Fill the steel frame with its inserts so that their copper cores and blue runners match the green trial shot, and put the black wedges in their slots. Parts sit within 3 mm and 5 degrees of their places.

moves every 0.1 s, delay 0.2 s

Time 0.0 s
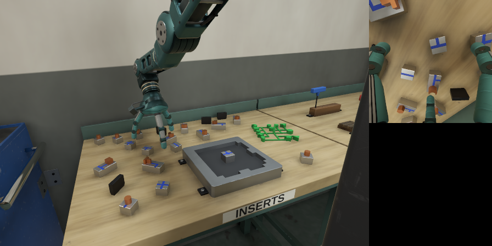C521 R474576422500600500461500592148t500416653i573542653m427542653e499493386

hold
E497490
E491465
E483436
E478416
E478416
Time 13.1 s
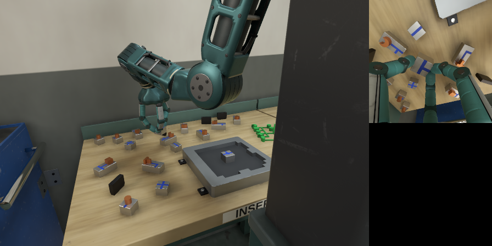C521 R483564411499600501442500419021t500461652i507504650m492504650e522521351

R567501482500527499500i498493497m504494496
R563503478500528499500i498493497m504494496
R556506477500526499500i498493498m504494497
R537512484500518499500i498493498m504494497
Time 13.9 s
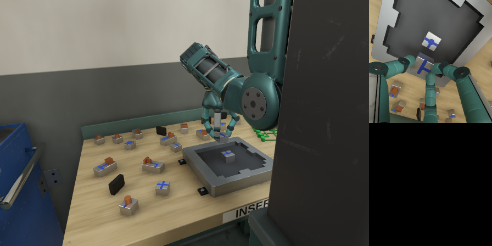C521 R526569397499600501406499467021t500461652i508504650m492505650e538523333

R500499500500500499500i498493498m503493497
Ri498493498m503493497
Ri498493497m503493497
R500500500i498493497m503493497
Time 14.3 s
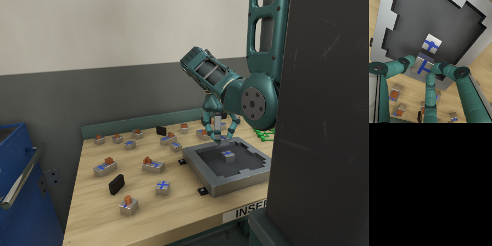C521 R525570397500600500406500467021t500461652i508504650m492505650e538523333

R499504500501500498500i498493497m503493497
R499508500501500497500i498493497m503493497
R499508499i498493497m502493497
R499507499i498493498m502492497
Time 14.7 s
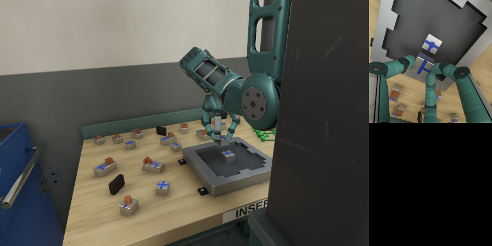C521 R525571397502600501406502467021t500461652i508504650m492505650e538523333

R500507500i498493498m502492497
R501506500i498493498m502492497
R501505499i498493497m502492497
R500505499i498493497m502492497
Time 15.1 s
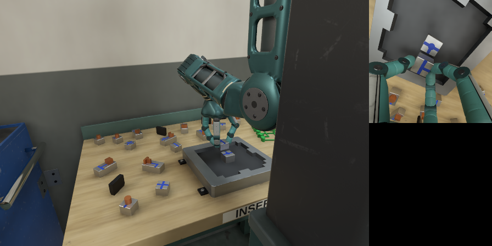C521 R525574397502600501406503467021t500461652i508504650m492505650e538523333

R500508499i498493497m502492497
R501511499i498493498m502492498
R501509499i499494498m502492497
R500506499i499494498m502492497
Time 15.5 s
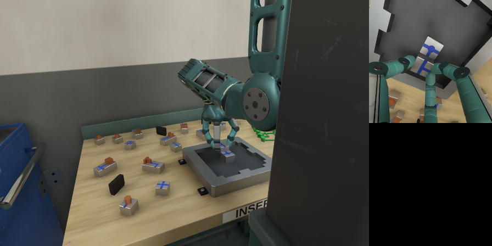C521 R525578397502600501406502467021t500461652i508504650m492505650e538523332

Ri498493498m502491497
Ri498494497m501491497
Ri498494498m501491498
Ri498494497m501491497
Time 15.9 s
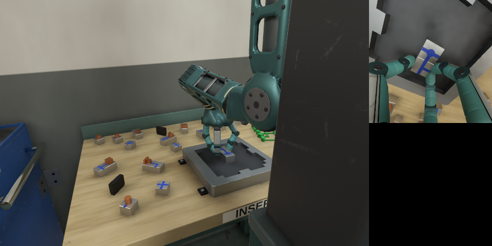C521 R525580397502600501406503467022t500461652i508504650m492505650e538523332

R500500500t500510498i499495499m502495498
Rt500503499i500498499m500498499
Rt500499500i501500500m499500500
Rt500499500i501501500m499501500
Rt500499500i502501500m498501500
Rt500499500i502501500m498501500
Ri502501500m498501500
hold
R500497500
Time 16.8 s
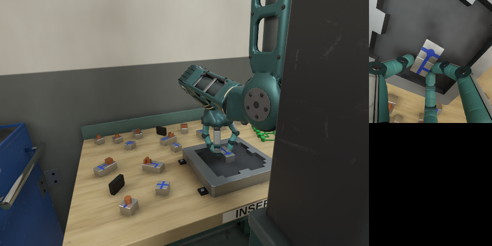C521 R525580397503600501406503467027t500458652i510506650m490506650e538523332

R500483500
R500470500
R500476501i505503501m495503501
R499490501500499500500t500501500i511506502m489506502
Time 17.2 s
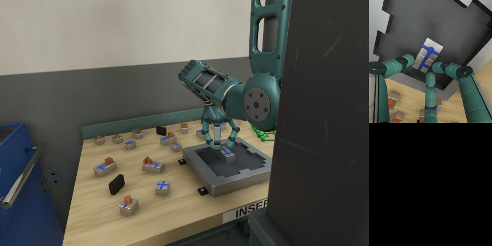C521 R525573397502600501406503467028t500458652i511506650m489506650e538523332

R497497503499495500500t500503500i514508502m486508502
R494498506499491500500t500500501i514508501m486508501
R491499509500488500500t500493500i514508500m486508500
R489500511500485500500t500491500i512507500m488507500
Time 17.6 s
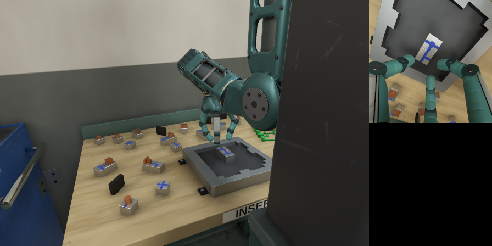C521 R524570398502600500408502460047t500460652i523513652m476514652e538523333

R487500513500483500500t500495499i509505500
R486500514500481500500t500500499
R485499514500480501500t500503500
R484499514499480501500t500504500
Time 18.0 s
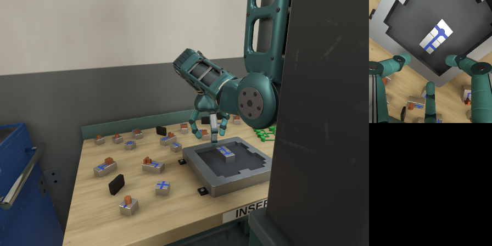C521 R519570404503600501421502438069t500453652i535520652m465520652e536523336

R484500514500479500500t500504500
R484500514500479500500t500504500
R483500514500480501500
R483500514500480501500
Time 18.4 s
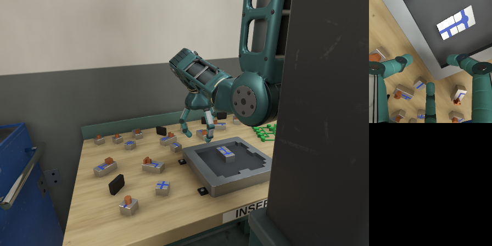C521 R512570410502600500444501417067t500457652i536521652m465520652e534523339

R482500513500480501500
R482499513500480501500
R482500513500480501500
R482500513500480501500
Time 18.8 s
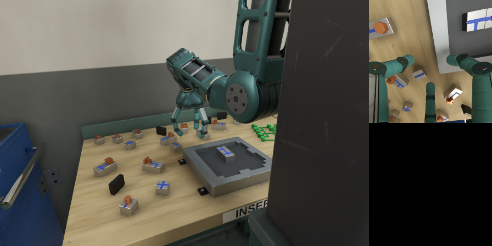C521 R504570416501600500472500404066t500459652i536521652m465520652e532523343

R483500511500482501500
R485500509500484501500
R488500507500487500500
R490500506500490500500
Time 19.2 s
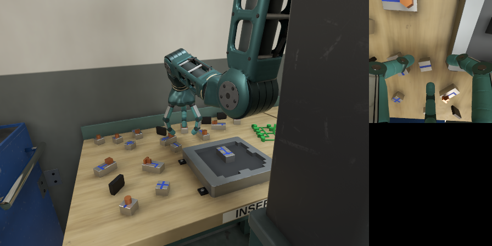C521 R497570421500600500499500400066t500459652i536521652m465520652e530522347

R493501504500493501500
R496501502500496501500
hold
hold
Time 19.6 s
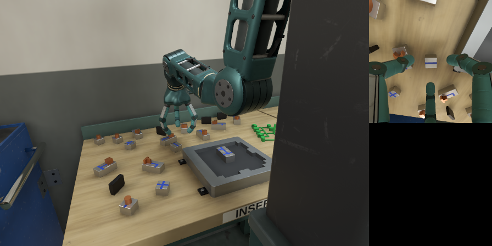C521 R494570423500600500511500401066t500459652i536521652m465520652e529522349

hold
R500512499
R500523499
R500528498
R500526498
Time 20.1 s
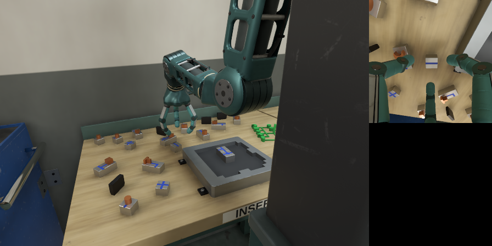C521 R494574423500600500511500401066t500459652i536521652m465520652e529522349

R500520499501500500500
R500513500
R500507500
R500504500
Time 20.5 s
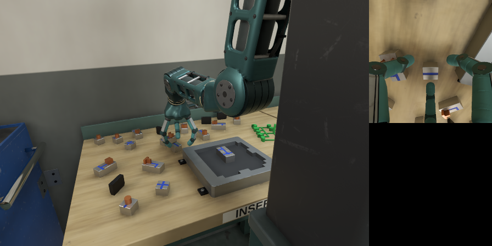C521 R494584423500600500511500401066t500459652i536521652m465520652e529522348

R500502500
R500501500
hold
Rt500502500i498499500m502499500
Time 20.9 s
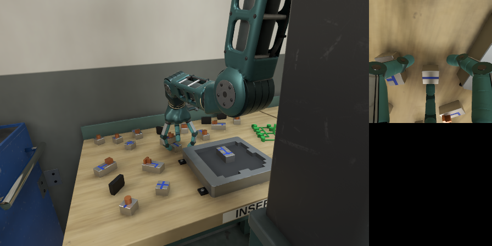C521 R494586423500600500511500401066t500459652i536521652m465520652e529522348

Rt500504500i496498500m504498500
Rt500504500
Rt500504500i496498500m504498500
Rt500504500i496498500m500500501
Rt500504500i496498500m499500500
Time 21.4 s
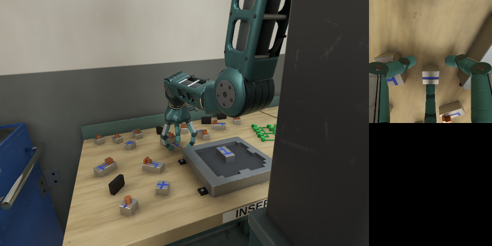C521 R494586423500600500511500401058t500463652i532519652m467519652e529522348

Rt500504500i496498500
Rt500504500i496498500
Rt500504500i496498500
Rt500504500i496498500
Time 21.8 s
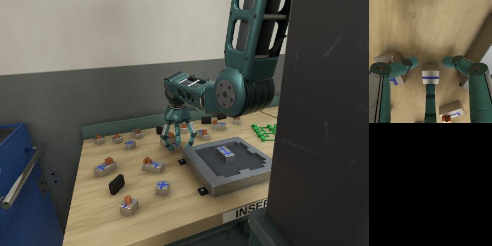C521 R494586423500600500511500401052t500468652i528516652m467519652e529522348

Rt500504500i496498500
Rt500504500i496498500
Rt500504500i496498500
Rt500504500i496498500
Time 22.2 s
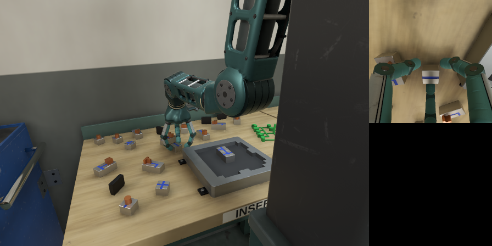C521 R494586423500600500511500401045t500473652i523514652m467519652e529522348

Rt500504500i496498500
Rt500504500i496498500
Rt500504500i496498500
Rt500504500i496498500
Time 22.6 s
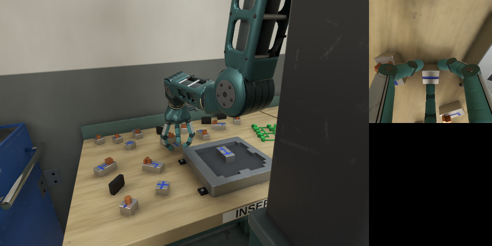C521 R494586423500600500511500401039t500478652i519511652m467519652e529522348

Rt500504500i496498500
Rt500504500i496498500
Rt500504500i501500500
Rt500504500
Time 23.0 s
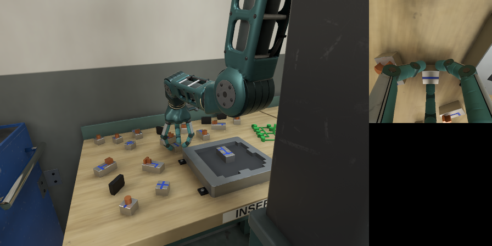C521 R494586423500600500511500401033t500482652i515509653m467519652e529522348

Rt500501499i496498498m504498499
Rt500504497i491495496m508495498
Rt500502498i492496497m507496498
Rt500503499m507496499
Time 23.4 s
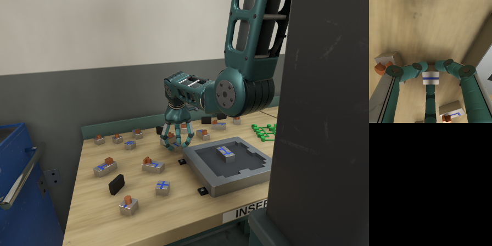C521 R494586423500600500511500401029t500485652i513508651m467519652e529522348

Rt500503499i495497498m509495498
Rt500504498i493496497m511494497
Rt500504498
Rm511493497
Rt500504499i493496497m512492497
R500498500i493496496m512492496
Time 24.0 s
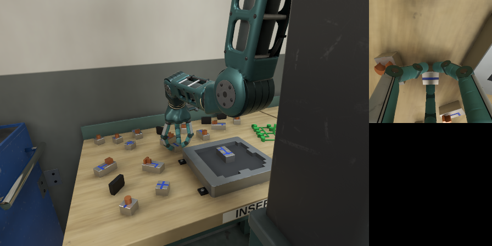C521 R494586423500600500511500401026t500487650i511507651m468519652e529522348

R500491500i492496496m513492496
R500480501500501500500t500504498m513491496
R499463504500507500500i492496496m514491496
R497451509500516500500i492496495m514490495
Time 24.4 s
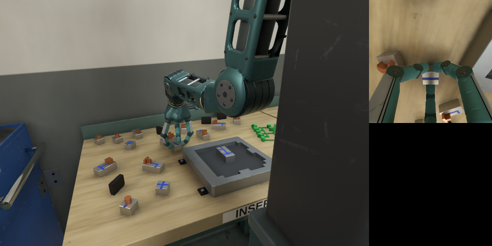C521 R494582423500600500511500401025t500487651i511506651m468519652e529522348

R495458515500528500500t500505498i490496495m516489495
R494473520499538500500i491496495m516489494
R495487522499543500500i491496496m515490495
R496495522500544500500i491496496m514490495
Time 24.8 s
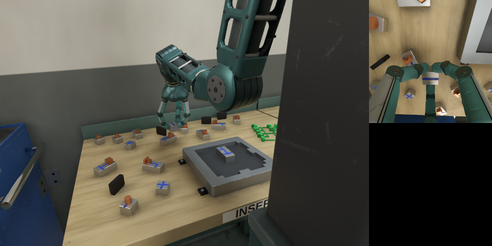C521 R493565429500600500472500404024t500488650i510506651m467519652e523520357

R497499521500543500500t499504498i491497496m514490495
R497499520500543500500t499504498i491497495m515489495
R498499520500544500500t499504498i491497495m515489495
R498499520500544500500t499504498i491497495m514489495
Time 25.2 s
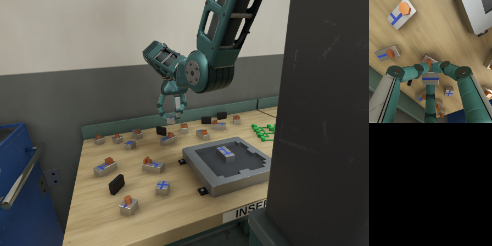C521 R491564438500600500419500442024t500488650i510506651m467519652e513512372

R498499521500543500500t499503498i491498496m514489495
R498499521501543500500t499503498i491498496m515489495
R499498520503543502500t499503498i491498495m515489494
R500496518506542505500t499503499i491498496m515489495
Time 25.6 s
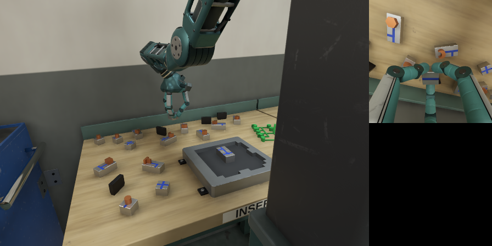C521 R491564447500600501400500504024t500488650i510506651m467519652e505497390

R502496516507542506500t499503499i491498496m515489495
R503496514507542507500t499503499i492499496m515489495
R504496512506542508500t499503498i492499496m515489494
R505498511504542509500t499503498i492499496m515489494
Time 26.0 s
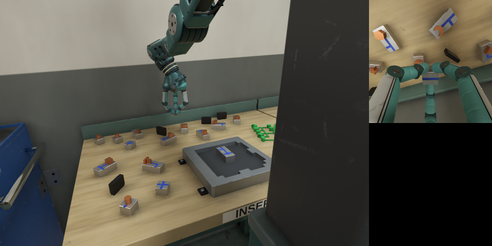C521 R491563455496599512422489562024t500488650i510506651m467519652e507487401

R506498509501543509500t499503498i492499496m515489494
R507498506499543508500t499503499i492499496m515488494
R509500501496542506500t499503499i492499496m514488494
R511501497493542505500t499503499i492499496m514488494
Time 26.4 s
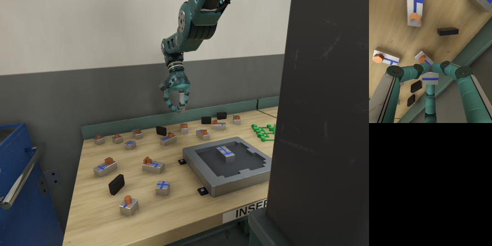C521 R494562459494598519477480595024t500488650i510506651m468519652e513486404

R512502493491542503500t499503498i492500496m514488494
R513503489489542501500t499503498i492500496m514488494
R515504483489542500500t499503499i492500497m514488495
R517503479492541500500t499503499i492500497m514488494
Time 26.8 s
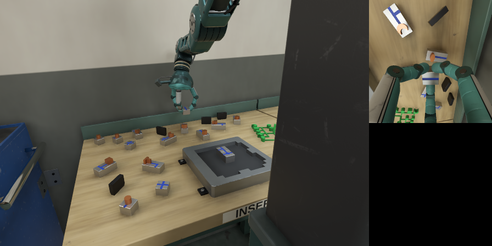C521 R499563455498600508540493591024t500488650i510506650m467519652e521489404

R518502472495536500500t499503499i492500497m514488494
R517500466498530500500t499503499i491500497m514488495
R518499459500528500500t499503499i491501497m514488495
R520499452500529500500t499503499i491501497m514488495
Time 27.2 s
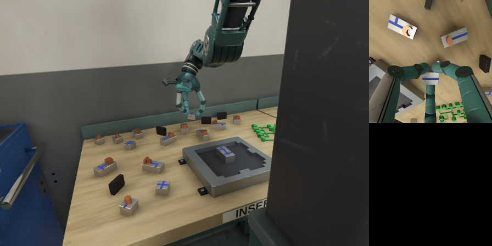C521 R506564443500600500582500558024t500488650i510506650m468519652e529506388

R522499446500529500500t499503498i491501496m514488494
R523499442500530500500t499503498i491501496m514488494
R523501441500530499500t499503498i491501496m514488494
R521504442500529499500t499503499i491501497m514488495
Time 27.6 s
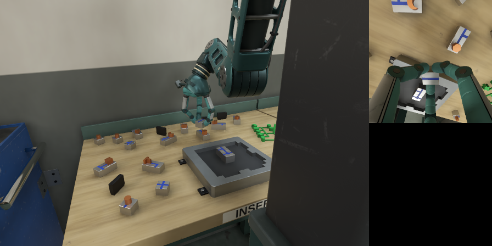C521 R514564420499600500599500517024t500488650i510506650m467519652e535521358

R516509454500524500500t499503499i491502497m514488495
R509513473500514500500t499503499i491502497m514488495
R504512489499506499500t499503499i491502497m514488495
R502506498t499503499i491502497m514488495
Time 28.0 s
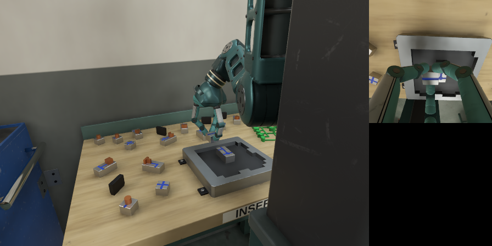C521 R520568400500600501598501483024t500488651i510506651m467519652e536523332

Rt499503498i491502497m514488494
R500500501500500500500t499503498i491502497m514488494
Rt499503498i491502496m514488494
R500499499t499503499i491502497m514488495
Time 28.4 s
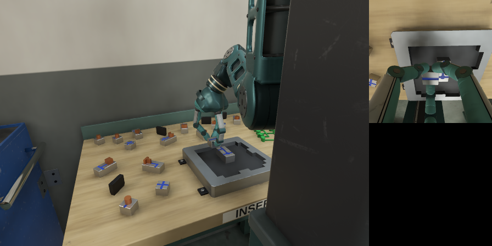C521 R521570399500600500598500481024t500488650i510506651m467519652e536523331

Rt499503499i491502497m514488495
R500500500t499503499i491502497m514488495
R498504500500500501500t499503499i491502497m514488495
R497507498t499503499i491502497m514488495
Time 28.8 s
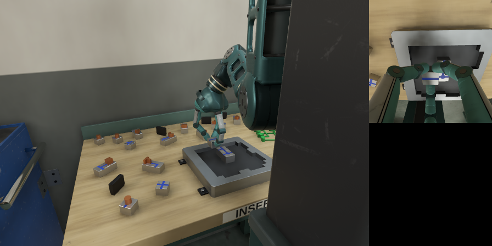C521 R521570399500600500598500481024t500488651i510506651m467519652e536523331

R498508498t499503498i491502497m514488494
R499508499t499503498i491502497m514488494
R500507500500499501500t499503498i491502497m514488495
R500506500t499503499i491502497m514488495
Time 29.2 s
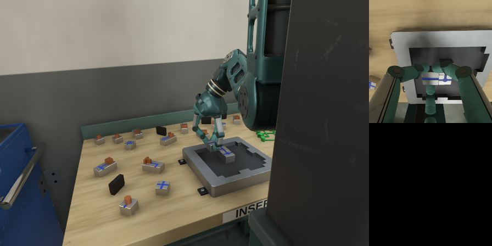C521 R520573399499600500598501481024t500488650i510506651m467519652e536523330

R501505501t499503499i491502497m514488495
R502505501t499503499i491502497m514488495
R502508500t499503499i491502497m514488495
R501510500t499503498i491502496m514488494
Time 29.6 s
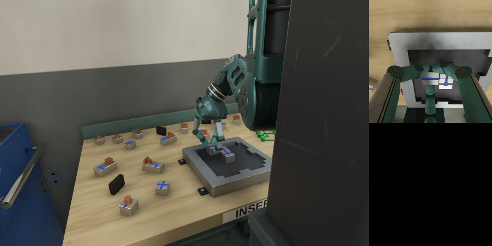C521 R520576399498600500598502482024t500488651i510506651m467519652e535523330

R501509500t499503498i491502497m514488495
R501506500t499503498i491502497m514488495
R500503500t499503498i491503497m514488494
Rt499503499i491502497m514488495
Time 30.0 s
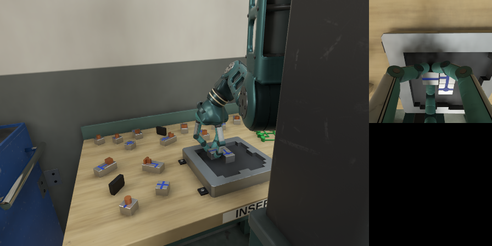C521 R521580399498600500598502482024t500488650i510506651m467519652e535523330

Rt499503499i491502497m514488495
Rt499503499i491502497m514488495
Rt499502499i494500498m511491496
Rt500501499i498501499m504497499
Rt500499500i501500500m499500500
Rt500498500i501501500
Rt500498500i502501500m499501500
Rt500497500i502501500m499501500
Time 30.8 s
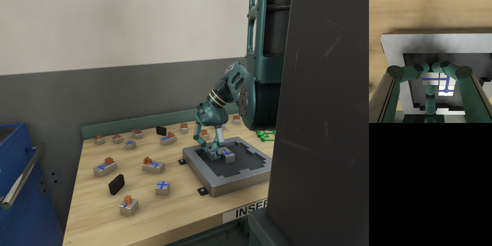C521 R521580399498600500598502482026t500488650i511506651m466520652e535523330

Rt500492500i507504500m495503500
Rt500481501i518510501m490506500
Rt500477501i521512501m486508500
Rt500481501i518510501
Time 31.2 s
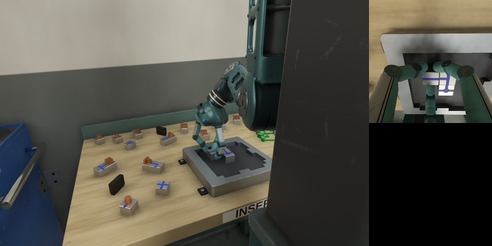C521 R521580399498600500598502482036t500482651i515509651m463521652e535523330

Rt500489501m495503500
Rm500500501
Rm502499500
Rm504498500
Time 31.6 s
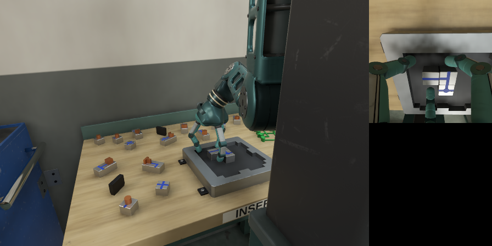C521 R521580399498600500598502482074t500460652i535520652m451528652e535523330

Rm504498500
Rm504498500
Rm504498500
Rm504497500
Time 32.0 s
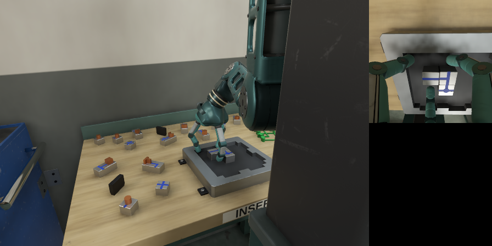C521 R521580399498600500598502482073t500459652i535520652m455526652e535523330

Rm505497500
Rm505497500
R500499500m505497500
R500494499
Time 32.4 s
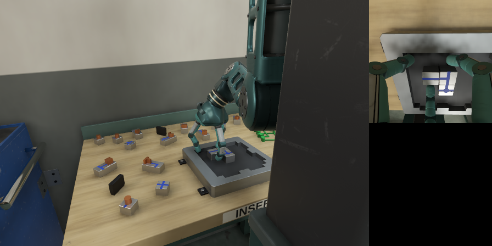C521 R521580399498600500598502482069t500459652i535520652m461523652e535523330

R500489499
R500485500
R500484500
R500490500
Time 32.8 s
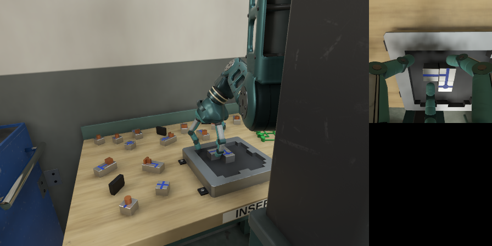C521 R521576399498600500598502482066t500459652i535520652m464521652e535523330

hold
hold
R500494504500502500500
R501488511500503500500
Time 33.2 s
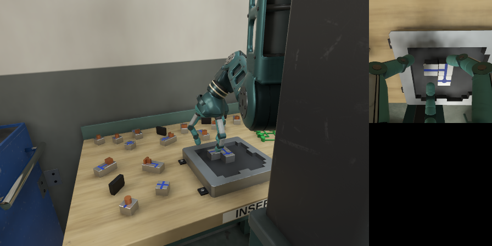C521 R521573399498600500598502482066t500459652i535520652m464521652e535523330

R502491529500508500500
R504497546499512499500t500503500i498499501m502499500
R505500557499515499500t500508500i493496501m507496500
R506500562500515500500t500512500i490494500m510494500
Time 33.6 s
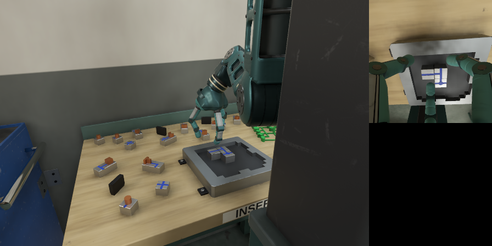C521 R522570410499600500596501471066t500459652i535520652m464521652e536523340

R509499562501515500500t500512500i489494500m510494500
R510499561501515500500t500512500i489494500m511494500
R512499560501514499500t500505499i494496498m506496498
R513499560501514499500t500518492i477487488m523487488
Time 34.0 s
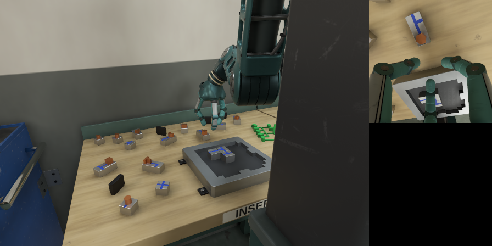C521 R526570437499600499586500449039t500473653i524514653m475514653e538519363

R513500558501513500500t500502500i498499500m503498500
R513500553501511500500t500509497i489494496m510494496
R510501538501508500500t500516492i481489488m519489488
R507502522501505500500t500495502i506504503m494503503
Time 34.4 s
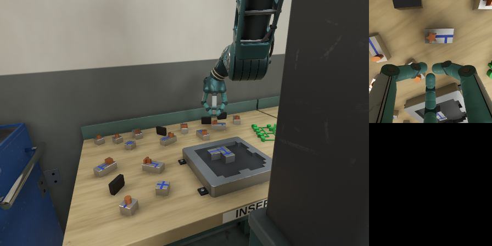C521 R533570462499600499575500434016t500482650i513508649m486508649e540508385

R503501508
R501500501501501499500
Rt500495502
hold
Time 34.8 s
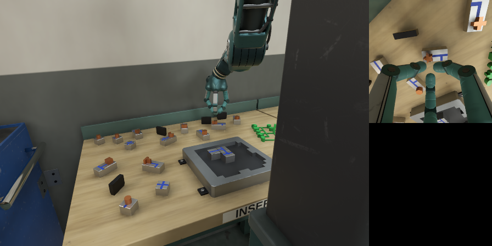C521 R535570468500600500572500430024t500479652i517510651m483510651e541504390

R500501501
R500508500
R500515499
R499518499
